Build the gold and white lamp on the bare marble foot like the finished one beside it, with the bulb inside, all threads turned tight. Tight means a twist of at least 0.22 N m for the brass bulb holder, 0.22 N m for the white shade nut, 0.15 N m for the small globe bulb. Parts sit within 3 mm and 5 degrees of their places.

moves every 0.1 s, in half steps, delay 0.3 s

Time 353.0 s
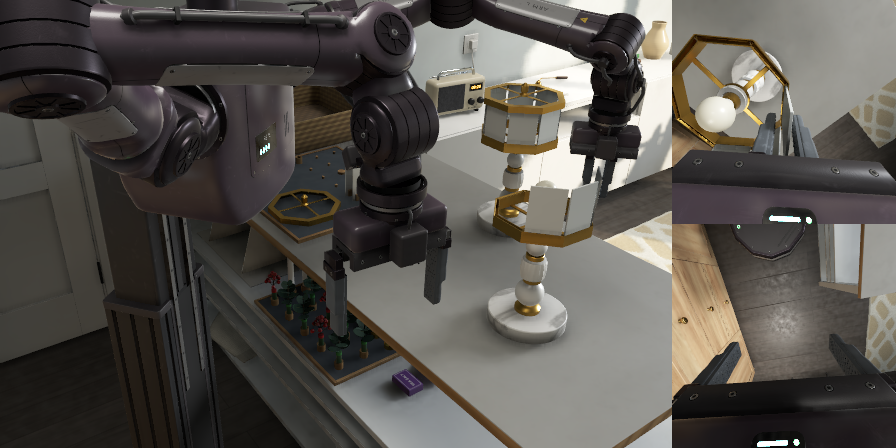C529 R518610401500600500588500548110e448529375 L621637530500600500597500475020e553553557

L494436522
L488460550499500498500
L481484587499502494500e476482574
L474496616499506489500
L467508629499510485500
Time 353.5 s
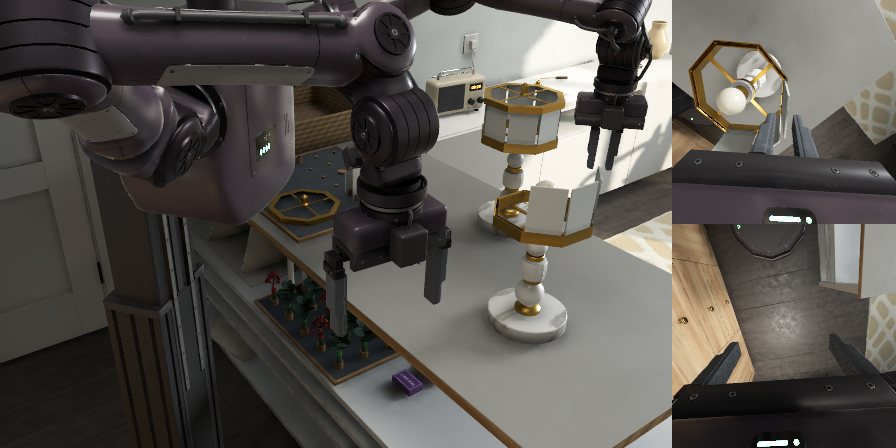C529 R518610401500600500588500548110e448529375 L622623531500600500597500475020e551546556

L460516628498514479500
L450528618500518475500
L439540606502518474500
L430548590502518478500
L429554575502520483500
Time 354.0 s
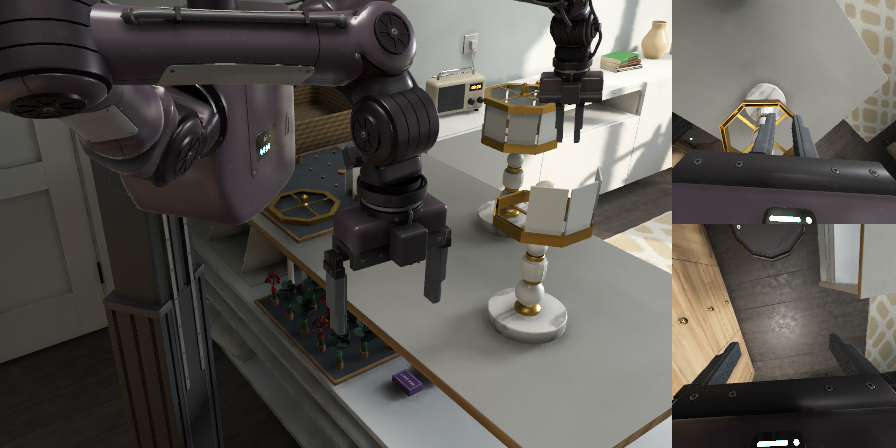C529 R518610401500600500588500548110e448530375 L614623562513599498594488468020e536546589

L427562567504520486500
L418568567507520492500e396606535
L412572572508522498500e402564521
L411572580509522504500e410522514
L418568585508522511500e435490510
